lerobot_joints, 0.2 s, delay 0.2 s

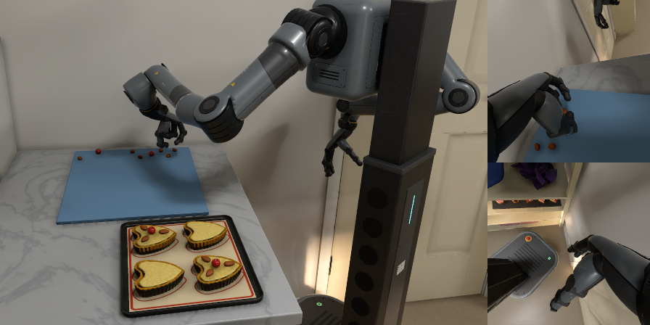R joints -55 11 -25 135 1 -75 1, 152 -183 782, -53 4 -84, 83 20 -52, 96, tips 17 -13 122, 29 106 123, 6 107 125, -18 107 121. L joints 9 50 -11 101 85 -80 -64, 489 293 888, -1 -1 -100, -14 99 -1, 11, tips 17 -27 107, 26 -65 109, 6 -43 74, -13 -41 66. Torso joints 728. Base. Camera -616 1225 1432, 60 -70 -38, -75 -67 4
{"right_j1.pos": -54.9, "right_j2.pos": 10.9, "right_j3.pos": -25.2, "right_j4.pos": 135.4, "right_j5.pos": 1.1, "right_j6.pos": -75.4, "right_j7.pos": 1.0, "right_grip.pos": 100, "right_thumb_x.pos": 16.8, "right_thumb_y.pos": -12.7, "right_thumb_z.pos": 121.9, "right_index_x.pos": 29.1, "right_index_y.pos": 106.0, "right_index_z.pos": 123.5, "right_middle_x.pos": 5.6, "right_middle_y.pos": 107.0, "right_middle_z.pos": 124.6, "right_ring_x.pos": -18.0, "right_ring_y.pos": 106.8, "right_ring_z.pos": 121.1, "left_j1.pos": 9.5, "left_j2.pos": 50.5, "left_j3.pos": -11.4, "left_j4.pos": 101.2, "left_j5.pos": 85.3, "left_j6.pos": -80.5, "left_j7.pos": -63.7, "left_grip.pos": 11, "left_thumb_x.pos": 17.5, "left_thumb_y.pos": -27.0, "left_thumb_z.pos": 107.4, "left_index_x.pos": 25.6, "left_index_y.pos": -65.5, "left_index_z.pos": 109.0, "left_middle_x.pos": 5.6, "left_middle_y.pos": -43.3, "left_middle_z.pos": 74.5, "left_ring_x.pos": -13.1, "left_ring_y.pos": -40.5, "left_ring_z.pos": 66.4, "t1.pos": 728.5, "forward.pos": 0.0, "left.pos": 0.0, "turn_left.pos": 0.0}

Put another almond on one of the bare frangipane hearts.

{"right_j1.pos": -54.9, "right_j2.pos": 10.9, "right_j3.pos": -25.3, "right_j4.pos": 135.4, "right_j5.pos": 1.0, "right_j6.pos": -75.4, "right_j7.pos": 1.0, "right_grip.pos": 100, "right_thumb_x.pos": 16.8, "right_thumb_y.pos": -12.7, "right_thumb_z.pos": 121.9, "right_index_x.pos": 29.1, "right_index_y.pos": 105.9, "right_index_z.pos": 123.5, "right_middle_x.pos": 5.6, "right_middle_y.pos": 107.0, "right_middle_z.pos": 124.6, "right_ring_x.pos": -18.0, "right_ring_y.pos": 106.8, "right_ring_z.pos": 121.1, "left_j1.pos": 26.7, "left_j2.pos": 41.2, "left_j3.pos": -22.6, "left_j4.pos": 85.6, "left_j5.pos": 82.8, "left_j6.pos": -83.3, "left_j7.pos": -69.7, "left_grip.pos": 12, "left_thumb_x.pos": 17.6, "left_thumb_y.pos": -27.0, "left_thumb_z.pos": 107.5, "left_index_x.pos": 26.0, "left_index_y.pos": -65.5, "left_index_z.pos": 108.9, "left_middle_x.pos": 5.6, "left_middle_y.pos": -43.3, "left_middle_z.pos": 74.6, "left_ring_x.pos": -13.2, "left_ring_y.pos": -40.5, "left_ring_z.pos": 66.5, "t1.pos": 728.5, "forward.pos": 0.0, "left.pos": 0.0, "turn_left.pos": 0.0}
